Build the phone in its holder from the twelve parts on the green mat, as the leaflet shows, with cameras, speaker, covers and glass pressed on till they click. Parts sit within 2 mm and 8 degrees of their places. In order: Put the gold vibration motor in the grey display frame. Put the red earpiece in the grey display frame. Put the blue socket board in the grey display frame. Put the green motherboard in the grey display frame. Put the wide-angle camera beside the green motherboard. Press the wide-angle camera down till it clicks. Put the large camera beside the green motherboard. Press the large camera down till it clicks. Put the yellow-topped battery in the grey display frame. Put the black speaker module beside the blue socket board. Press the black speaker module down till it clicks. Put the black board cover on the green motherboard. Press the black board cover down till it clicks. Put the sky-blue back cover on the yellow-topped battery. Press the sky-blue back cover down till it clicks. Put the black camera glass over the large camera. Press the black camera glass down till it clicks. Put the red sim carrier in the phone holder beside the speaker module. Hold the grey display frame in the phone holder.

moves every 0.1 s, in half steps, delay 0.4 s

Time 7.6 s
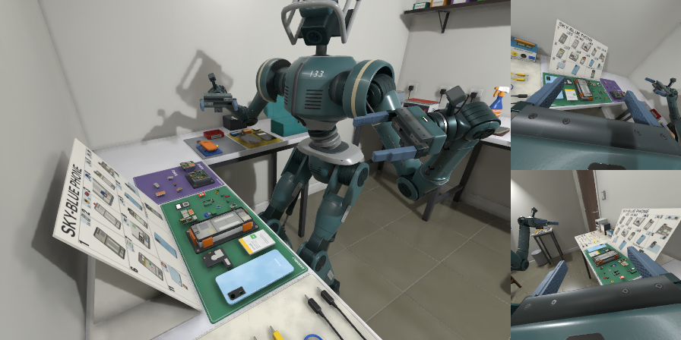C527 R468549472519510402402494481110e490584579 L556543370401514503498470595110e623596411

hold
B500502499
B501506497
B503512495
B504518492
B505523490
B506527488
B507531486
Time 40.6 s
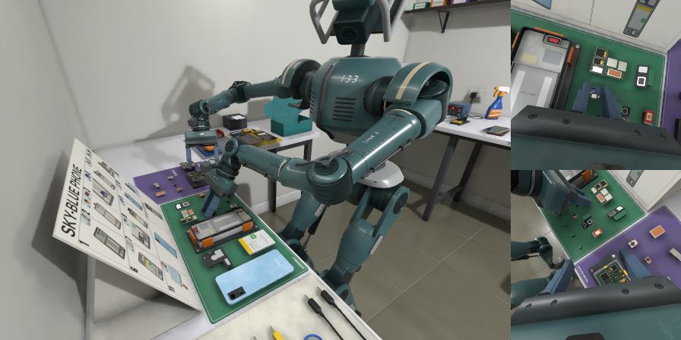C527 R453596444508582444401499485083e482546542 L459611398452582470446499584023e538564361

hold
L500488500
L502474501
L509464497
L524464490500502500497
L551468482
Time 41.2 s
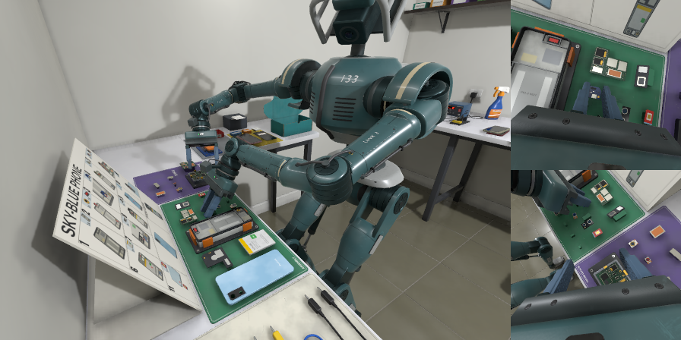C527 R453596444508582444401499485083e482546542 L459611398452582470446499584022e538564361

L574474476500502500500
L576484475500502500497
L544496486
L514500496501500498497
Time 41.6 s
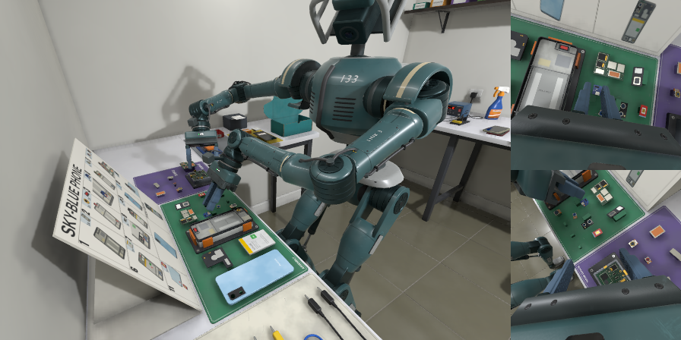C527 R453596444508582444401499485083e482546542 L463604397452582470446499584017e539561358

L500502500
L500502500500498500497
hold
L500500500500500500497
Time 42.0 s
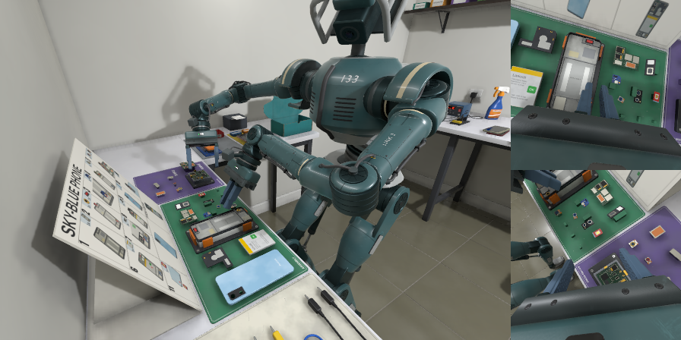C527 R453596444508582444401499485083e482546542 L476601393451582471448499585011e546561348

hold
hold
hold
hold
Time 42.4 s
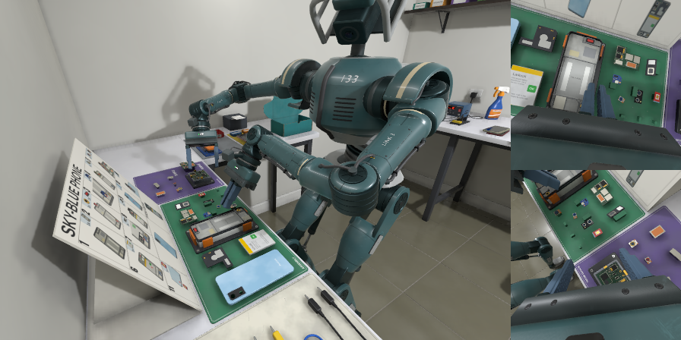C527 R453596444508582444401499485083e482546542 L476601393451582471447499585003e546561349

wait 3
L486502504500500500530
L470504510
L451508519500502500500
L437514521
L442522518500502500500
L456526514
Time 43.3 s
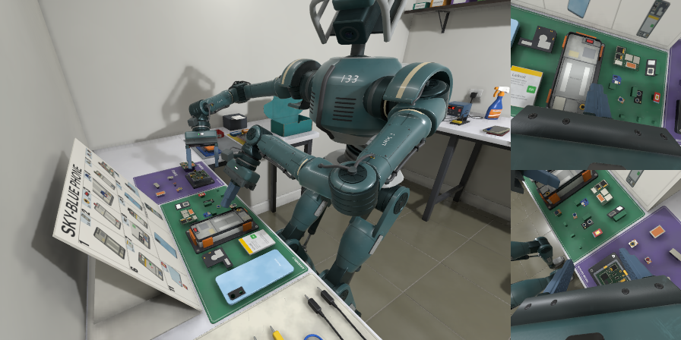C527 R453596444508582444401499485083e482546542 L474601393451582471447499585003e546561349

L474522509499502502500
L488516505
L498510501
L500504500
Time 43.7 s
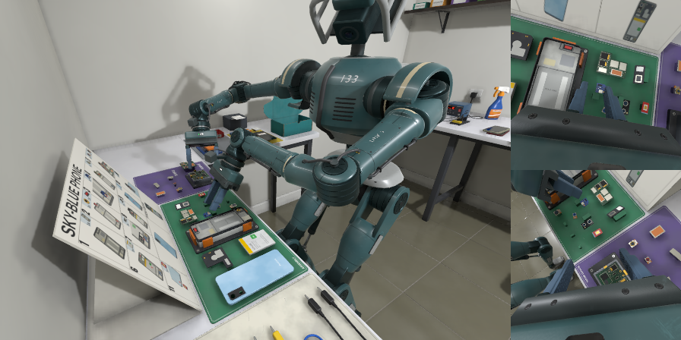C527 R453596444508582444401499485083e482546542 L463604397452583471448499585030e540561357

hold
hold
hold
L500506500
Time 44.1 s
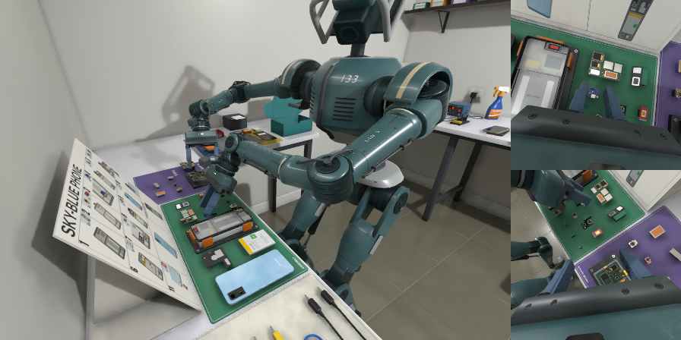C527 R453596444508582444401499485083e482546542 L459608398451582472449499586030e538562360

L500512500
L500514500
L500512500
L500510500
L500506500
hold
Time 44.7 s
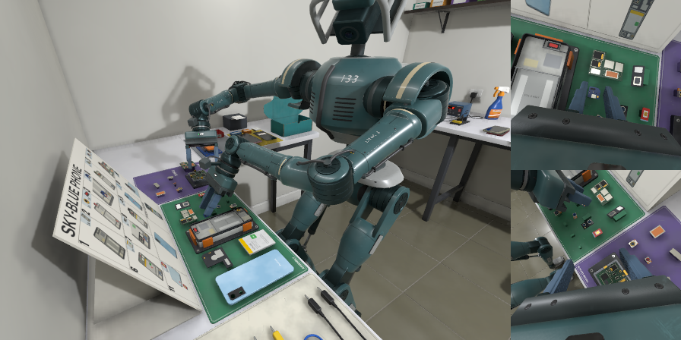C527 R453596444508582444401499485083e482546542 L459609398451582472449499586030e539563360

L500502500501500498497
hold
L499502502500500500497
hold
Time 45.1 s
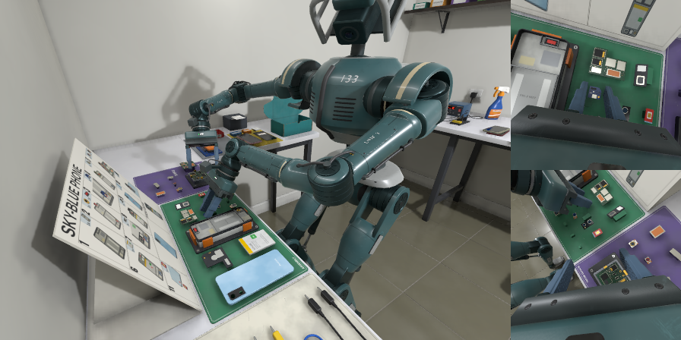C527 R453596444508582444401499485083e482546542 L459611398451582472448499586030e539564361

L499502502500502500497
hold
L500502500500500500500
hold
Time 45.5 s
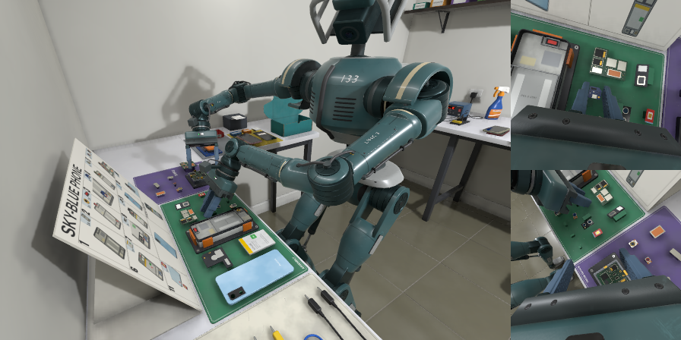C527 R453596444508582444401499485083e482546542 L459611398451582471448499586024e539564361

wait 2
L500488500
L502474499
L509464497500500500497
L524464490
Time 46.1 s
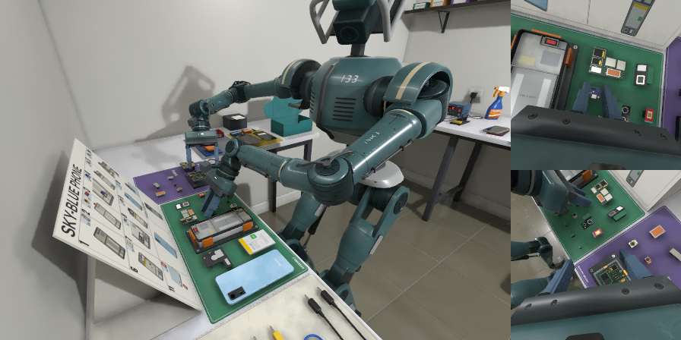C527 R453596444508582444401499485083e482546542 L459611398451582471449499586023e539564361

L551466484
L572474476500500500497
L551486482
L519496493500500500497
